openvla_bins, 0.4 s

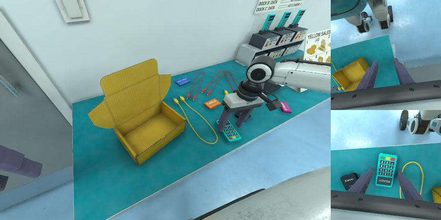R 269 67 567, 0 70 72, -97 17 -17, 75. L -269 119 243, 11 61 78, -93 34 -13, 50. Base. Head -20 46. Camera 489, 0 -69 -72

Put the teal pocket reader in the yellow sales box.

128 136 137 128 128 128 150 128 128 128 128 128 128 99 128 128 128 128 128
